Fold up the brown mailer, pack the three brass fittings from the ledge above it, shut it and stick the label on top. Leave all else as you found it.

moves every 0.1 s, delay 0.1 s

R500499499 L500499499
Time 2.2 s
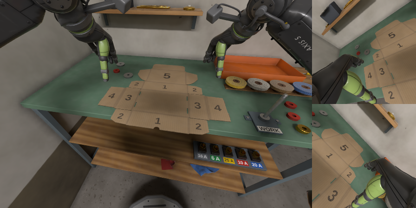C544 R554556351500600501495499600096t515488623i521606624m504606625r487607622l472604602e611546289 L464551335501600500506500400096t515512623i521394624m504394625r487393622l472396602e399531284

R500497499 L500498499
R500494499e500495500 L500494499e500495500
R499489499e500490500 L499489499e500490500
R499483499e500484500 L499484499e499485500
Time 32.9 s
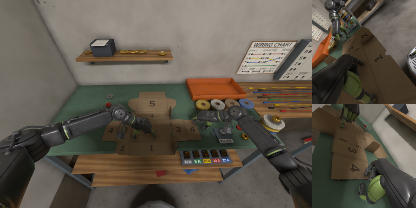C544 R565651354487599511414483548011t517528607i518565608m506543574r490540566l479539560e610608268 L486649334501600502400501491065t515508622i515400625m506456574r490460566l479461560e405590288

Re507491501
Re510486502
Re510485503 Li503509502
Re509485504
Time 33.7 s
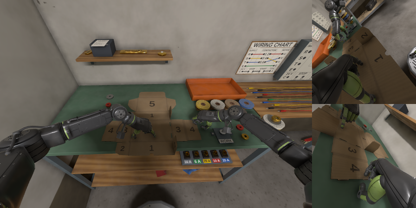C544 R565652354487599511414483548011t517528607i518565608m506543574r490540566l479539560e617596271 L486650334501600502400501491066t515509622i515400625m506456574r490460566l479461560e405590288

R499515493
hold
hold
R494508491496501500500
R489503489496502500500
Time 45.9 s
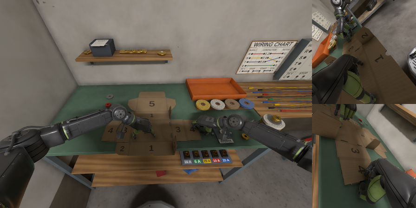C544 R563654347488599510423484562010t518530606i518565608m506543575r490540566l479539560e623590265 L486650334501600501400501491066t517509622i515400625m506456574r490460566l479461560e404590287

Rt500495505 Li503506502
R499508499 Li503507502
hold
Li503508502
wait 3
R498507498
R497506498t499495504
R493506498 Li502508502
R490506498
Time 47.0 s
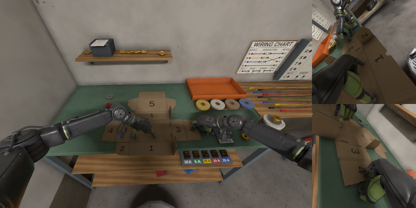C544 R562653346488599510423484562011t517528607i518565608m506543575r490540566l479539560e623590265 L486649334501600501400501491066t517509622i516400625m506456574r490460566l479461560e404590287

R491504498499500500500t501497502
R493501498498499499500t503498502
R494495498496497496500
R493489498495496494500t504500501
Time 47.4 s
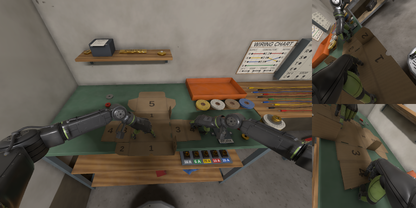C544 R560653346490599508422487561014t515525609i518565608m506543575r490540566l479539560e622590266 L486649333501600501400502491066t517509622i516401626m506456574r490460566l479461560e404590287

R490484498494495493500t504502499
R487482498493494492500t504504497 Li501507501
R482481498494493492500t505506497
R478480497495493492500t506507496 Li501506501
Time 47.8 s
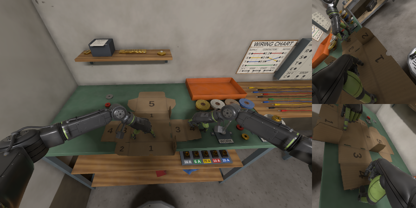C544 R557646345503600498416504554017t514522610i518565608m506543575r490540566l479539560e618587273 L485649333502600501400502491065t518509622i516402626m506456574r490460566l479461560e403590287

R474482497496496495500t507509495
R471486498t507510495
R468491497500499502500t508510495
R467497497502500504500t507509498 Li502507502
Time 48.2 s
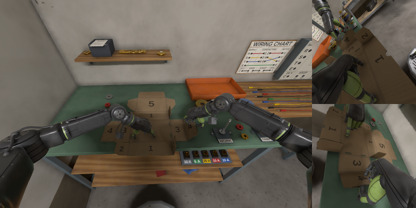C544 R550639345508600496414509551015t516525605i518565608m506543575r490540566l479539560e615586279 L485649333502600501400502491065t517509622i515402625m506456574r490460566l479461560e403590287

R468504497503500505500e494506504
R472509497503500506500
R476513498503501505500t501498504
R479516498502501504500t499495504
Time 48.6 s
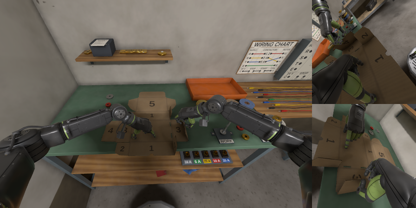C544 R537640344500600500414499551006t522533604i518565608m506543575r490540566l479539560e612590281 L486649333501600501400501491065t518508622i516401626m506456574r490460566l479461560e404590287

R481513499502500503500t498496502
R486512499t498497502 Li501507501
R492508499t498497502
R499500499t498498502
